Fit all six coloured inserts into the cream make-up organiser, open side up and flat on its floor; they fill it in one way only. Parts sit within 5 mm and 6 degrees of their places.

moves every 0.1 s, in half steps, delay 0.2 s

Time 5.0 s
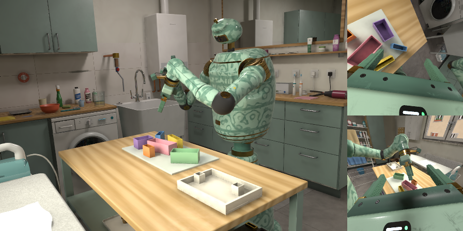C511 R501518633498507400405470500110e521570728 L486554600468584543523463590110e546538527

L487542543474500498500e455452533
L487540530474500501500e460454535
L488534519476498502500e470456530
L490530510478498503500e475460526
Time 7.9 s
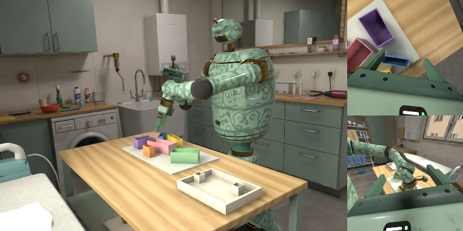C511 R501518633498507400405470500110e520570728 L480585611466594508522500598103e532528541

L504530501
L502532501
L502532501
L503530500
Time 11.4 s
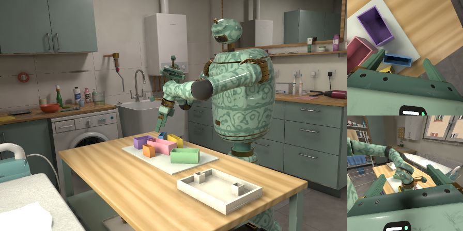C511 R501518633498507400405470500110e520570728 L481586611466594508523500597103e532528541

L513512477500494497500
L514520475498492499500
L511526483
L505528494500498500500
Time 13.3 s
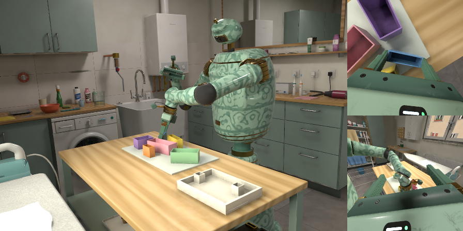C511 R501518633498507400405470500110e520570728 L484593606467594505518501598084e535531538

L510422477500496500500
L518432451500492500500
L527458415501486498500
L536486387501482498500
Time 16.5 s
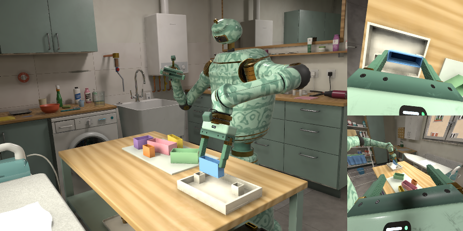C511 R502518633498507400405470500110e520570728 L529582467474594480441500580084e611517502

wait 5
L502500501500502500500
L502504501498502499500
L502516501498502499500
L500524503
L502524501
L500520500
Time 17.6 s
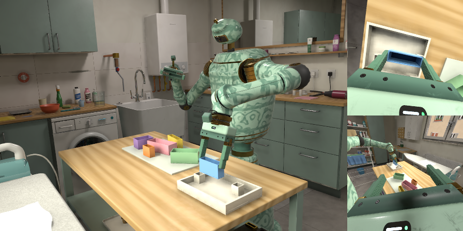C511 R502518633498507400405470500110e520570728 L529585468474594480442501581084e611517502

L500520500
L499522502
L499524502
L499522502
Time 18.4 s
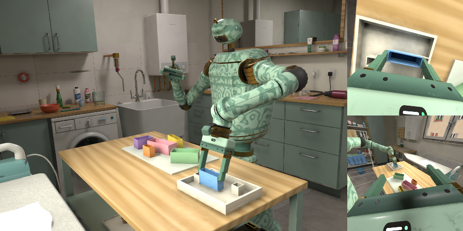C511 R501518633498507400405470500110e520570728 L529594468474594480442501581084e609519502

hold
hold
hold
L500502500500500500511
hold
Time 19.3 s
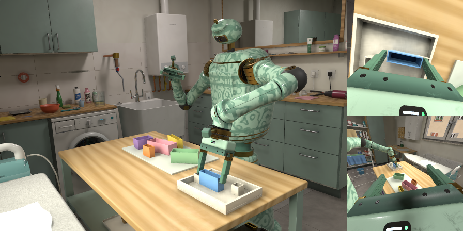C511 R501518633498507400405470500110e520570728 L529595468474594480442501581095e608519502

L499458504
L493436512
L479434537
L459454570500502500500
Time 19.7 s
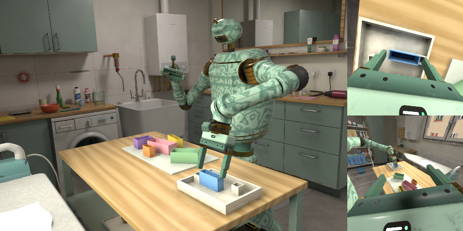C511 R502518633498507400405470500110e521570728 L528586469474594480442501581095e610517502

L442476596499504502478
L433492610
L431500616500502500500
L431500616500504500500
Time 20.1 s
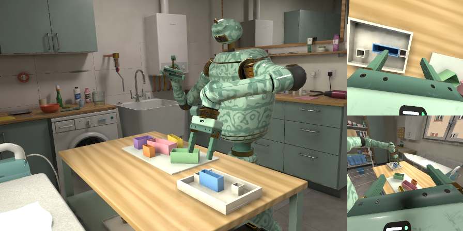C511 R502518633498507400405470500110e521570728 L517580488473594480443501582073e605518502

L430500618e420512502
L431500616500504503500
L431500616
L431502616
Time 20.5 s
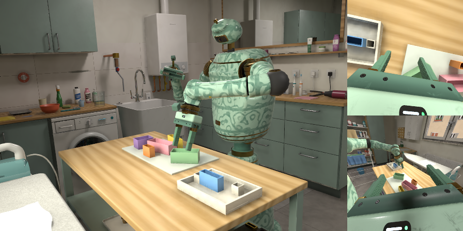C511 R501518633498507400405470500110e520571728 L503580513471594480445501583073e588522502

L430502618500504500500
L430500618
L430498618500504503500
L431500616500504503500
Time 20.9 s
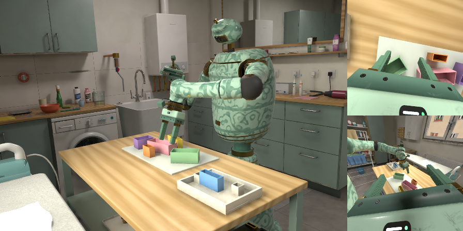C511 R501518633498507400405470500110e520570728 L488580538471594480447501585073e566525509

L430500618e399492569
L430500618499504502500e402482579
L430498618e412476586
L433500617500504503500e420486595
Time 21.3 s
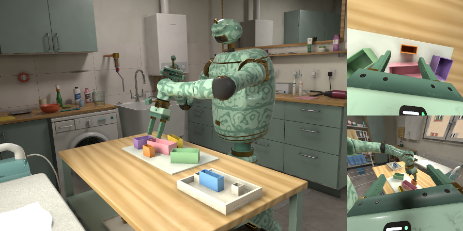C511 R501518633498507400405470500110e520570728 L473580563469593480449501586073e544524524

L437500605e433492595
L448506591502504501500e447490586
L461510564e467494563
L481518531
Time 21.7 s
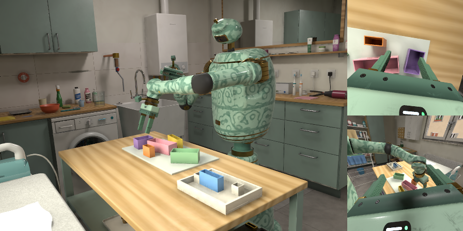C511 R501518633498507400405470500110e521570728 L460581586468593481450501587073e529521545

L496522509
L500516500
L500508497
L501504498499500502500
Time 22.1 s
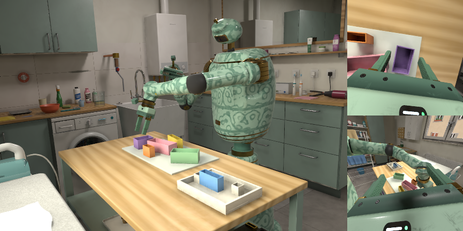C511 R502518633498507400405470500110e521570728 L458585590468593481451500587073e527523550

hold
hold
hold
hold
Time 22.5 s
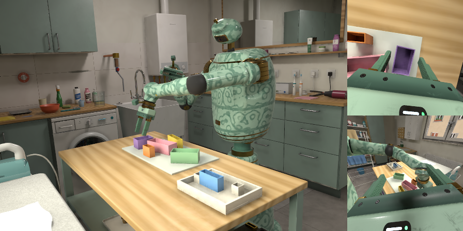C511 R501518633498507400405470500110e521570728 L458586590467593481451501587073e527523549

L498510499
L498524496
L500534497
L500536500
L500536500
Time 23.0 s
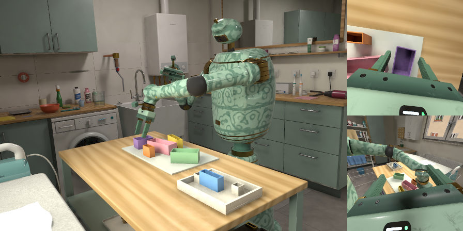C511 R501518633498507400405470500110e521570728 L457590589467593481451501587073e527526550

L500530500
L500516500
hold
L503498500500500500500
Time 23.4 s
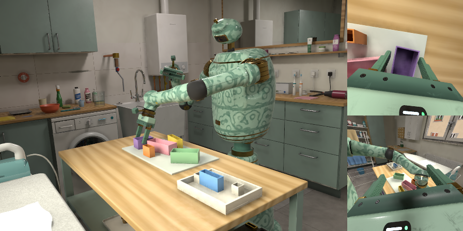C511 R501518633498507400405470500110e521570728 L457596589467593481451501587073e527530551

L502498501500500500471
hold
hold
hold
hold
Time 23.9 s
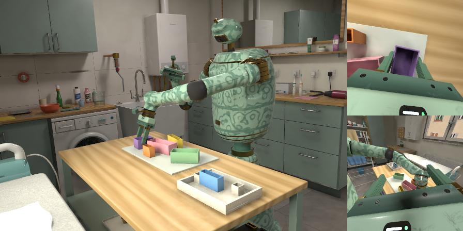C511 R501518633498507400405470500110e521570728 L457596589467593481451501587056e527530551

hold
L501486498
L501468498
L502442501
L504424498
L514420478
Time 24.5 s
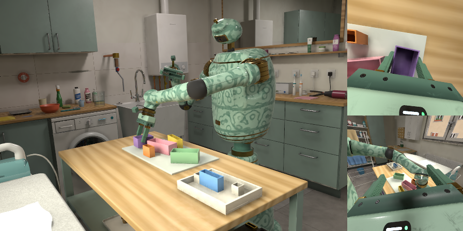C511 R501518633498507400405470500110e521570728 L457592589467593481451500587056e527526550

L526432452
L543458420
L557484392500498497500
L564498380500496497500
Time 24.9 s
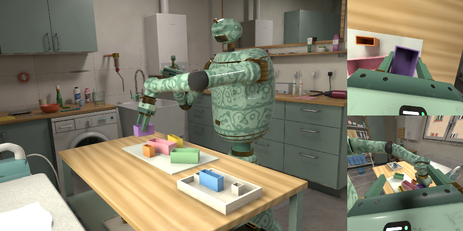C511 R501518633498507400405470500110e521570728 L461577583467592481451500587056e532517539

L565500379500496500500
L566500377500496500500
L566502377
L567502380500496497500
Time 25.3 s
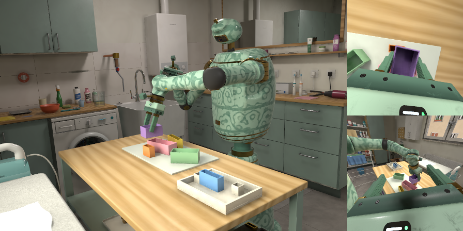C511 R501518633498507400405470500110e521570728 L474576557467592481449500586056e549516519

L567502380
L564500380500498500500
L565500379500496500500
L567500380
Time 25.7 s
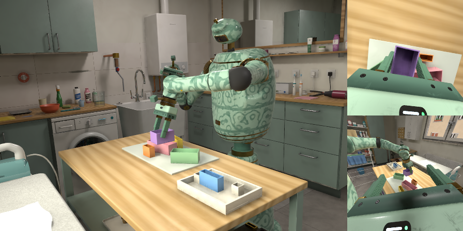C511 R501518633498507400405470500110e521570728 L487576532469593480448501585056e571516507

L565500381
L563500382500496500500
L564498380
L564498380498496499500
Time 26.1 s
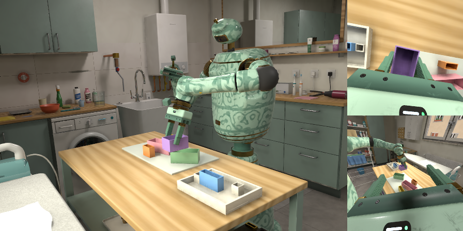C511 R502518633498507400405470500110e521570728 L500576506469593480446500584056e591517502

L565498381
L563500382499496502500
L563498382
L565498381
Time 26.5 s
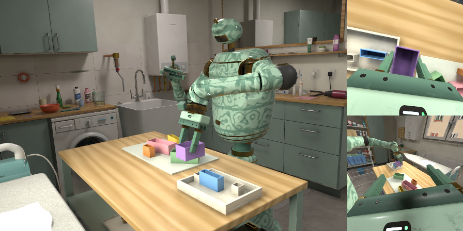C511 R502518633498507400405470500110e521570728 L514576480470593479444501583056e603516501

L562500386500498500500
L554502400500496500500
L542506422
L525514454
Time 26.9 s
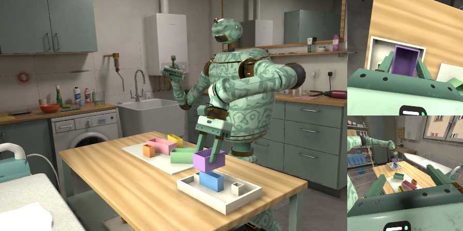C511 R502518633498507400405470500110e521570728 L527576455470593479443499582056e607516502

L509522482
L502518497
L500510500
L499504502
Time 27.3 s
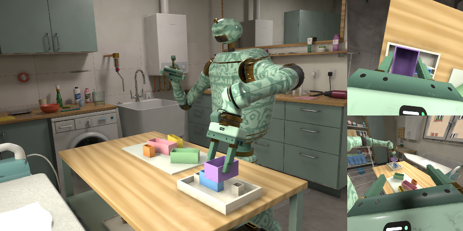C511 R502518633498507400405470500110e521570728 L531580447470593479442500581056e605517502

L500502503
hold
L502500501
hold
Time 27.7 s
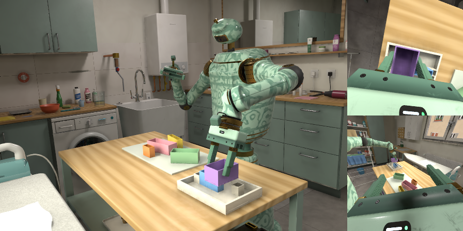C511 R502518633498507400405470500110e521570728 L531581447470593479442500581056e605517502

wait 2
L498502499498500499500
L497504498
L498508499498498499500
L500510500
L502514501
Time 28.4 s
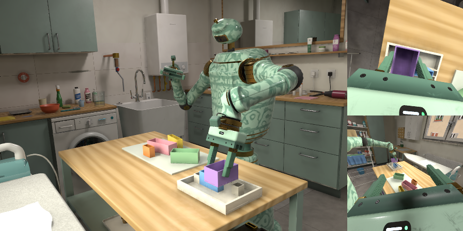C511 R501518633498507400405470500110e521570728 L531582446471593478442501581056e604518502

L500516500
L498516499
L497516500
L499516502
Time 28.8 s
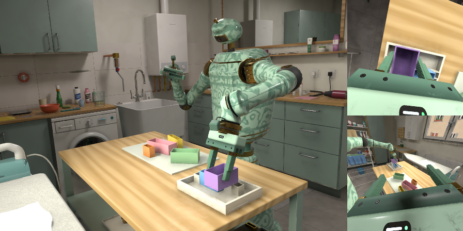C511 R502518633498507400405470500110e521570728 L531586446471593477441501581056e603518502

L500516500
L502510501
L505508504
L505510504
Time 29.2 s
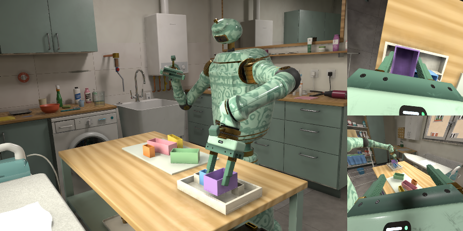C511 R502518633498507400405470500110e521570728 L530589446471593477441501581056e602519502

L502514501
L498522499
L498526499e490504500
L498520499e490500500
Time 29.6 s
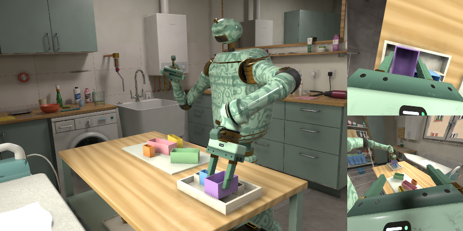C511 R502518633498507400405470500110e521570728 L531592447471593477441501581056e602520502

L500510500
L500506500
hold
hold
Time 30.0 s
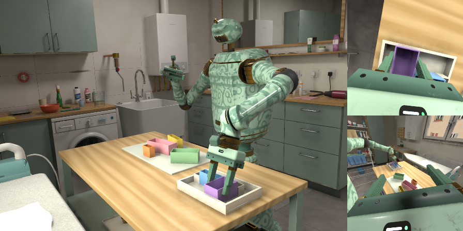C511 R502518633498507400405470500110e521570728 L531596446471593477441501581056e601520502

hold
hold
L500504500500500500511
hold
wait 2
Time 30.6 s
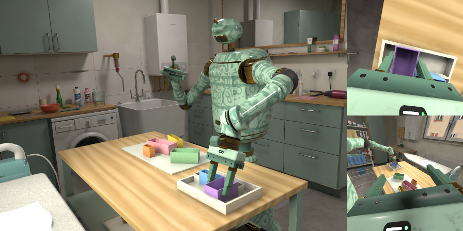C511 R502518633498507400405470500110e521570728 L531596447471593477441501581067e600521502

L500490503
L502480501
L500462500
L499440504
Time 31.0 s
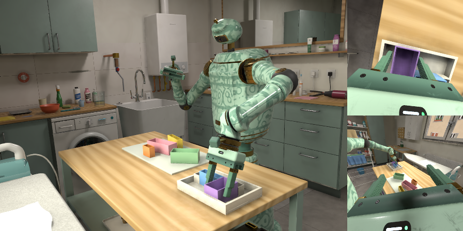C511 R502518633498507400405470500110e521570728 L531596447471593477441501581067e601520502

L493432522500496500500
L484440548500488500500
L472460577501482498460
L462482599501478498460
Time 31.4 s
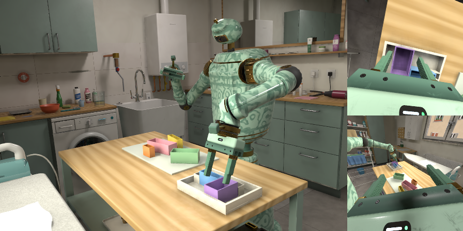C511 R502518633498507400405470500110e521570728 L529584450471593476439501580067e606517502

L457496613503474500460
L456502617503472500479
L455502619504472498500
L455502619504474498500e444498498
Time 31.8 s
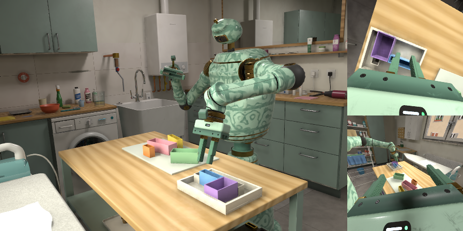C511 R502518633498507400405470500110e521570728 L521580471476593472427501568027e604517502

L455500619503474500500
L456500617501474498500
L457502618501472498500
L457502618503472500500
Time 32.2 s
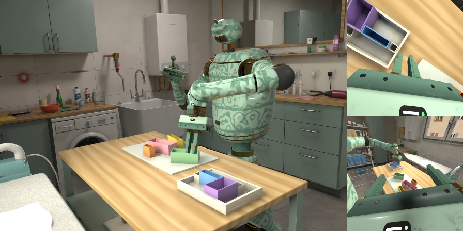C511 R501518633498507400405470500110e520570728 L512580495482593469415500552015e591517502

L457500616503474500500
L459500612503476500500
L463504598503478500500
L472510577501482498500e429502531
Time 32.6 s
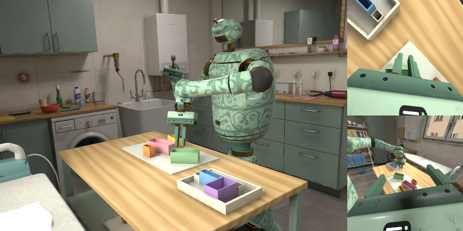C511 R501518633498507400405470500110e520570728 L503580520488594467406500534015e571518506

L482516549501488498500
L493518522
L498518506
L500510500
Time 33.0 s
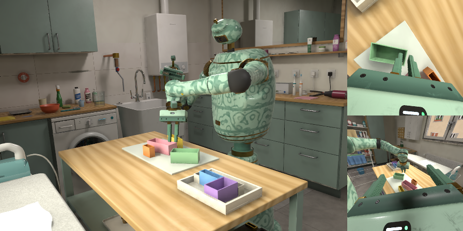C511 R501518633498507400405470500110e520570728 L498583535493594466403501523015e561519511

L500506500
hold
hold
L503500500
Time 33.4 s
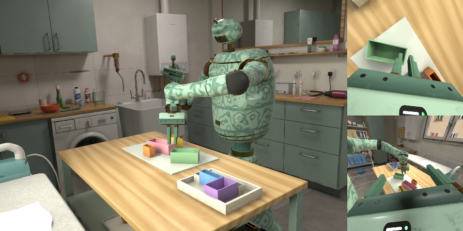C511 R501518633498507400405470500110e520570728 L498585535493594467403501523015e560520512

hold
hold
hold
L499506502
L497516500
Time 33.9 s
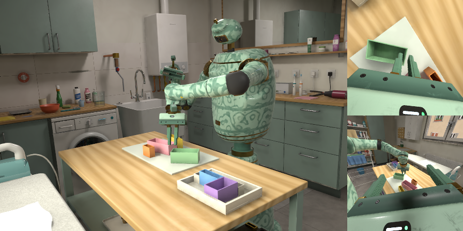C511 R501518633498507400405470500110e520570728 L498585535492594467403500523015e561520511

L497524500
L497528500
L499532502
L500532500
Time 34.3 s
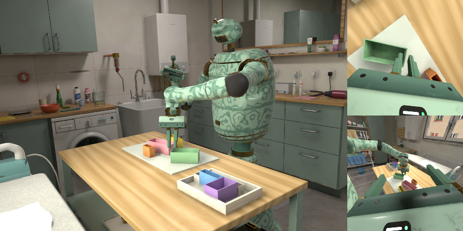C511 R501518633498507400405470500110e520570728 L497590535493594467403501523015e560523512

L500526500
L500518500
L502510501
hold
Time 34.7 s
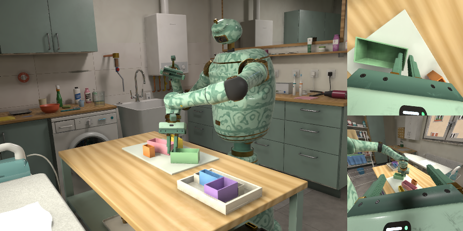C511 R501518633498507400405470500110e520570728 L497596535493594467403501523015e559526513

hold
L500498500500500500485
hold
hold
hold
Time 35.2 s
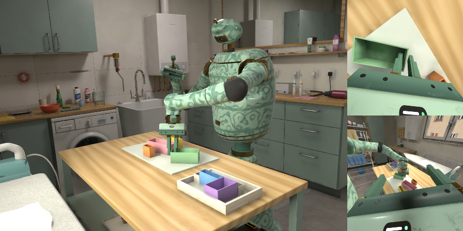C511 R501518633498507400405470500110e520570728 L497596535492594467403500523002e559526513

hold
hold
L502486501
L503468500
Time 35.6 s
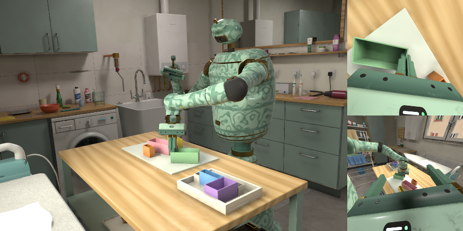C511 R501518633498507400405470500110e520570728 L497596535492594467403500523002e559526513

L502444497500502500500
L504426491501504498500
L510422467501512498500
L515434438500520500500
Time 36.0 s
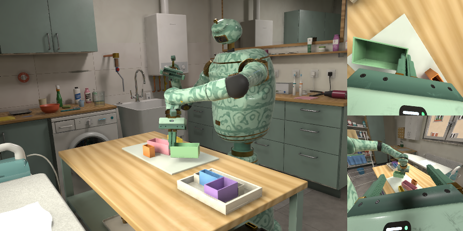C511 R501518633498507400405470500110e520570728 L497586534492594467403500525002e561521511

L522460406500532500500
L527482382500540500500
L530496372500544500500
L528498371500544500500
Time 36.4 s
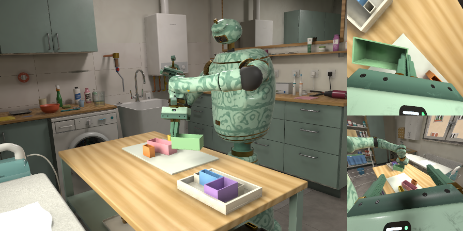C511 R501518633498507400405470500110e520571728 L501576516486594470411501545002e576516505

L529498373500544500500
L529500376499542502500
L525502391497538500500
L521506413497530500500
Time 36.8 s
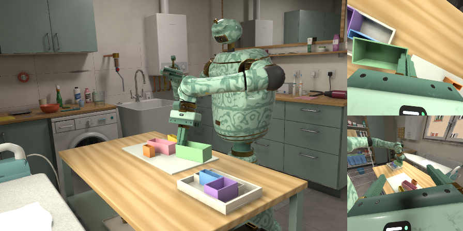C511 R501518633498507400405470500110e520570728 L507577488477595477430500571002e592516502

L512514448497518500500
L506522479500508500500
L501518496
L500510500
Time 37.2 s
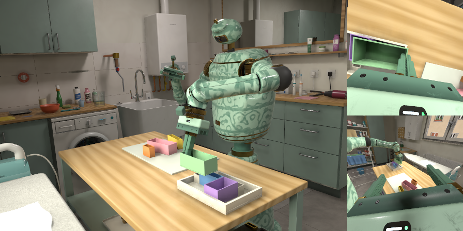C511 R502518633498507400405470500110e520570728 L510580476474595481442501581002e595517501

hold
L500502503
hold
L500500500
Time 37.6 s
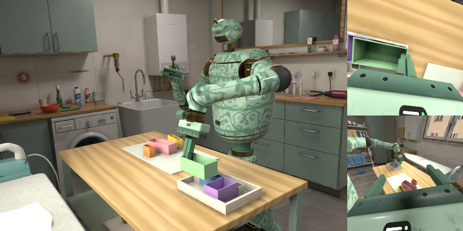C511 R502518633498507400405470500110e520570728 L510581476474595481442501581002e595518501

hold
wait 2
L497502500497502500500
L494504498
L496506499499502502500
